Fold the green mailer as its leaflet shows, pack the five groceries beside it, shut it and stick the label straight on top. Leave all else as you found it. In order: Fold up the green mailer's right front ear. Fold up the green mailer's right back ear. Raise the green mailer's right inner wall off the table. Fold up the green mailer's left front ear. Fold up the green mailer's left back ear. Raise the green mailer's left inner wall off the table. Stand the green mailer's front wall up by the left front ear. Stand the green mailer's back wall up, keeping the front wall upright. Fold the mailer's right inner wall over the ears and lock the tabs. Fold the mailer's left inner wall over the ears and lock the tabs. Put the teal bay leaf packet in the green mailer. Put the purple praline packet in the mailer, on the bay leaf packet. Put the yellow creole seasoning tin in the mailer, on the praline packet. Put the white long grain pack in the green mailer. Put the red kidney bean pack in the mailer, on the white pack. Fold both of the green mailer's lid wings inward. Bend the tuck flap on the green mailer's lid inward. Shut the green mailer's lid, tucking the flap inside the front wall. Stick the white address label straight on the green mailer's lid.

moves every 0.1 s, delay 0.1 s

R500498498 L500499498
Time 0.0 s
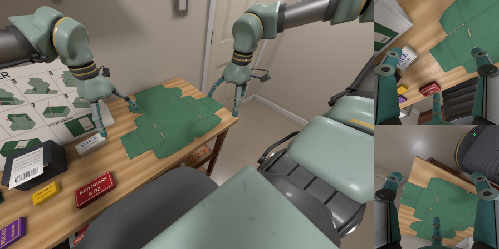C548 R542579354500600500416500446142t500418647i571541647m429541647e595499313 L432579332500600500584500554142t500582647i571459647m429459647e397522271 E467548

E510490
E535465
R500499499 E568431
E595404
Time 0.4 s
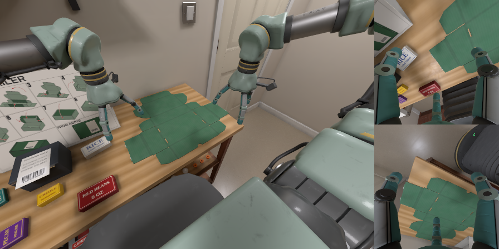C544 R551581350500600500412500452142t500418647i571541647m429541647e601500305 L440580335500600500588500548142t500582647i571459647m429459647e400523277 E471544

E606393
E596403
E568431
hold
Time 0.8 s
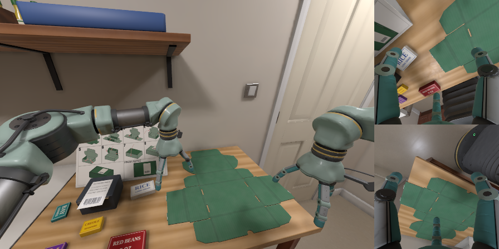C520 R595590316500600500400500492142t500418647i571541647m429541647e623509254 L488589348500600500600500508142t500582647i571459647m429459647e428532311 E495519

hold
hold
hold
hold
hold
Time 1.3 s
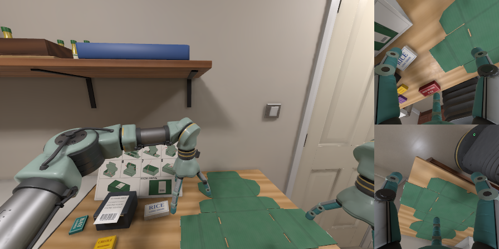C515 R603592307500600500400500501142t500418647i571541647m429541647e625511243 L499591348500600500600500499142t500582647i571459647m429459647e435534317 E500514

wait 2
L499499499
R499499499e501497505 Le501499502
Re502495506 Le501498503
Re503493507 L499499499e500496504
Re504493508 Le500497504
Re504491509 Le500496504
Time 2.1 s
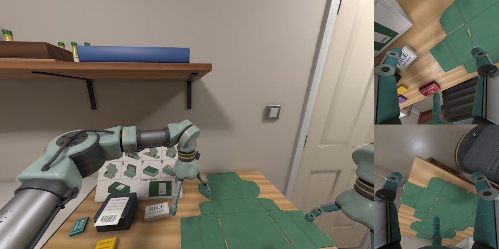C515 R603594307500600500400500500142t500418647i571541647m429541647e625512244 L499594348500600500600500499142t500582647i571459647m429459647e435536318 E500514

Re505490510 Le500495505
R499500498e505489510 Le500494505
Re505488511 L499500499e500493505
Re505488512 Le500492504
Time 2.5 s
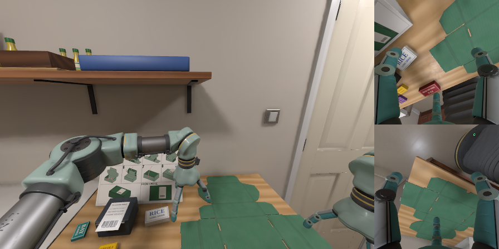C515 R603601307500600500400500500142t500418647i571541647m429541647e627515246 L499600348500600500600500499142t500582647i571459647m429459647e434540319 E500514

Re505487512 Le500492504
Re505488512 Le500492504
Re504488513 Le500493504
Re504488513 Le501493504
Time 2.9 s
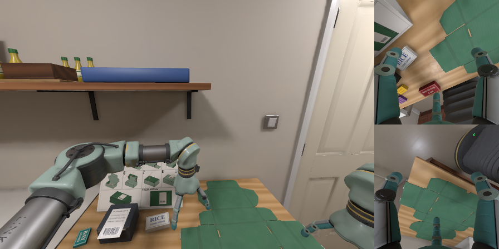C515 R603610307500600500400500500142t500418647i571541647m429541647e629519249 L499609348500600500600500499142t500582647i571459647m429459647e434545320 E500514

Re504488513 Le501493504
Re504488513 Le501492503
R499498499e503488513 Le501492503
Re503488513 Le501493503
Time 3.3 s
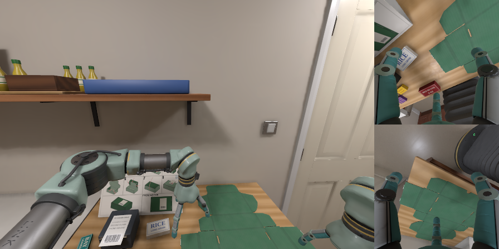C515 R603619307500600500400500501142t500418647i571541647m429541647e631524253 L499618348500600500600500499142t500582647i571459647m429459647e434551321 E500514

Re503488514 L499499498e502493502
Re502489513 L499498498e502493502
R499498498e502491512 Le502494502
Re501493510
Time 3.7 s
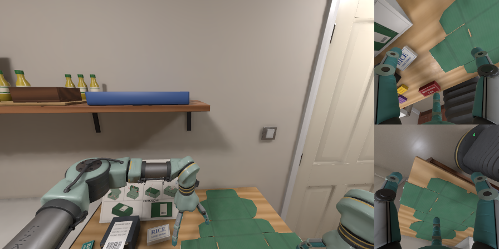C515 R602628307500600500400500500142t500418647i571541647m429541647e632528257 L499627348500600500600500499142t500582647i571459647m429459647e434557322 E500514

hold
Re500496507 L499498499e502497501
hold
hold
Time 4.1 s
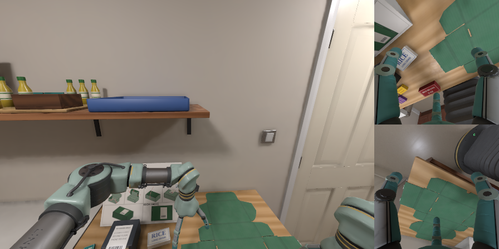C515 R602633307500600500400500500142t500418647i571541647m429541647e632531259 L499632348500600500600500499142t500582647i571459647m429459647e434561322 E500514

hold
hold
hold
hold
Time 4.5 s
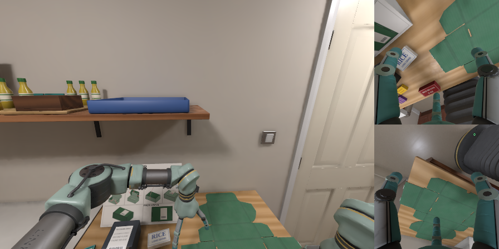C515 R602634307500600500400500500142t500418647i571541647m429541647e632531259 L499633348500600500600500499142t500582647i571459647m429459647e434561322 E500514

R500497498
R501497498
R503497497501501499500
R505497496
R507497495502501499500
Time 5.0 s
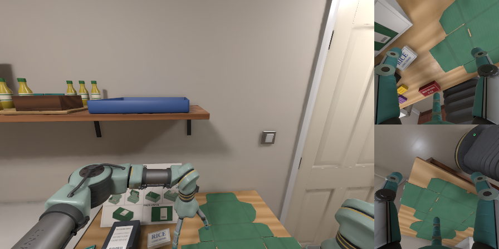C515 R603633307500600500400500501142t500418647i571541647m429541647e632531259 L499633348500600500600500499142t500582647i571459647m429459647e434561322 E500514

R509497494502501500500
R510498493502502500500e509509484
R511499492503502500500
R511500491503502500500
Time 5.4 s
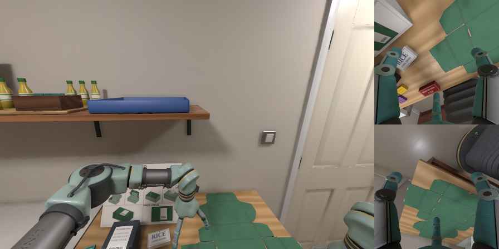C515 R606633306500600503400500502142t500418647i571541647m429541647e634533254 L499633348500600500600500499142t500582647i571459647m429459647e434561322 E500514

R510501491503501501500e510514479
R509502490503501501500e511519478
R506505490504501502500e511523477
R503507491504500502500e510525480
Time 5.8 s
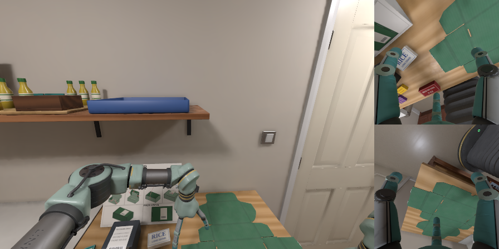C515 R610634303499600506400499504142t500418647i571541647m429541647e638538246 L499633348500600500600500499142t500582647i571459647m429459647e434561323 E500514

R500509493504500503500e509528482
R496511495504498503500e509533484
R491512498504497504500e508537488
R485513501504496504500e508541490
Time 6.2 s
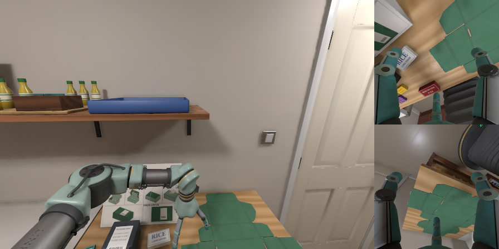C515 R611638301496599511400495504142t500418647i571541647m429541647e641546238 L499633348500600500600500499142t500582647i571459647m429459647e434561323 E500514

R481513504505494504500e505543496
R476513507505492504500e504546501
R471512511506491504500
R467510515506490503500
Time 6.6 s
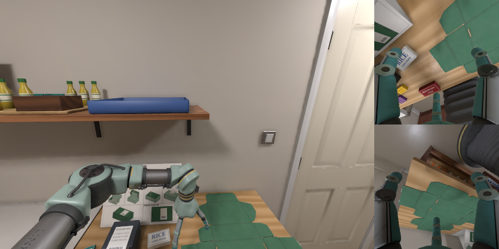C515 R605643303489598516401490497142t500418647i571541647m429541647e643560235 L498633348500600500600500499142t500582647i571459647m429459647e434561323 E500514

R463508518507489503500e497541519
R461505521507487502500e495538524
R459502522507486501500e493532530
R459501522506487500500e491528534
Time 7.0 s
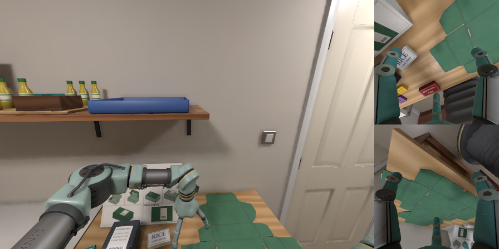C515 R593646309483596522402487483142t500418647i571541647m429541647e643574241 L498633348500600500600500499142t500582647i571459647m429459647e434561323 E500514

R460500521504488498500e489524539
R462498521503489497500e486519543
R465496520502490496500e485515543
R468494519502491494500e483508545
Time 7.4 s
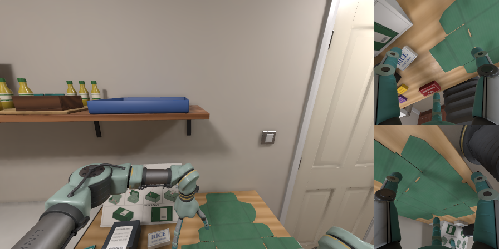C515 R579647317481595525406490467142t500418647i571541647m429541647e639583253 L499633348500600500600500499142t500582647i571459647m429459647e434561323 E500514

R470492519502492493500e482503545
R473490518502493492500e481499544
R476488517503493491500e480495542
R480487516503493490500e481490539
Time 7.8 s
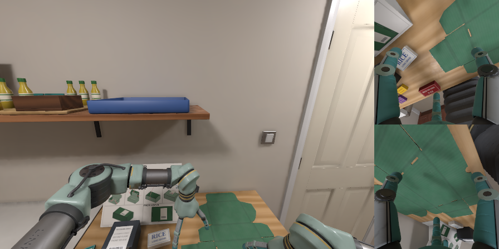C515 R569645325486596525410497457142t500418647i571541647m429541647e634584269 L499633348500600500600500499142t500582647i571459647m429459647e434561322 E500514

R483486516504494490500e482485536
R485485515504495490500e482485533
R488485513504496491500e483486528
R490486511503496491500e484486525
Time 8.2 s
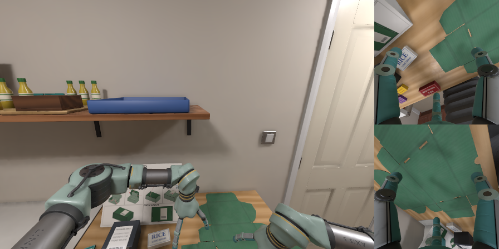C515 R563641331495596528414510451142t500418647i571541647m429541647e628580281 L499633348500600500600500499142t500582647i571459647m429459647e434561322 E500514

R492487510503497492500e487484521
R494488508503497493500
R495489507503498494500
R496491505
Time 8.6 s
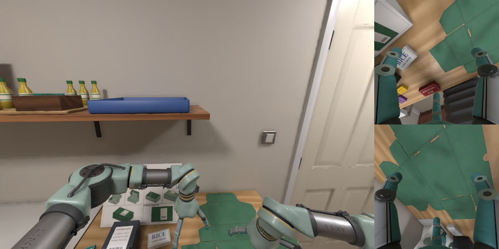C515 R560637335503595532417520448142t500418647i571541647m429541647e623575289 L499633348500600500600500499142t500582647i571459647m429459647e434561322 E500514

R497493503502499497500
hold
hold
hold
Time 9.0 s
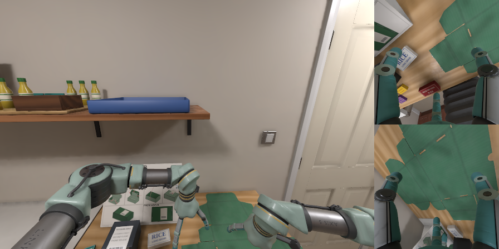C515 R560634336507594534419525447142t500418647i571541647m429541647e621573291 L499633348500600500600500499142t500582647i571459647m429459647e434561322 E500514

hold
hold
R498498499
R497497498
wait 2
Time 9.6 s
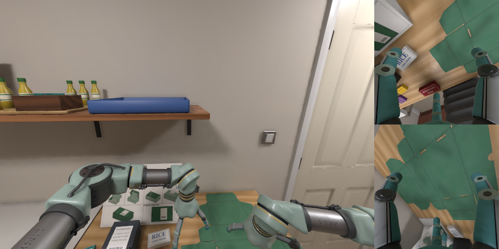C515 R559634336507594534419525447142t500418647i571541647m429541647e621573291 L499633348500600500600500499142t500582647i571459647m429459647e434561322 E500514

hold
Rt500502500i498499500m502499500 L498499502500488500500t500497500i498501500m502501500
Rt500511500i491495500m509495500 L497499505500475500500t500489500i490506500m510506500
R500499499t500512500i490494500m510494500 L497500507500466500500t500488500i490506500m510506500
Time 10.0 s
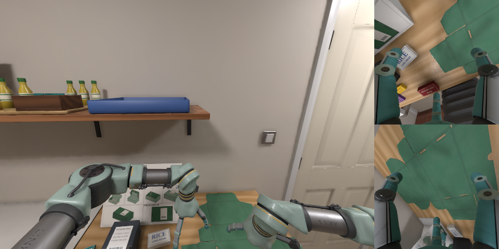C515 R559634336507594534419525447142t500420647i569540647m431540647e620572292 L499633349500600500600500507142t500580647i569460647m431460647e434561322 E500514

Rt500510500i491495500m509495500 L497500508501464500500t500490500i490505500m510505500
Rt500507499i491495499m509495499 L497499508501464500500t500493500i491505500m509505500
R499498498t500506500i491495500m509495500 L497499508501464500500t500495500i490506500m510506500
Rt500505500i492496500m508496500 L496499507500464500500t500495500i497502500m503502500
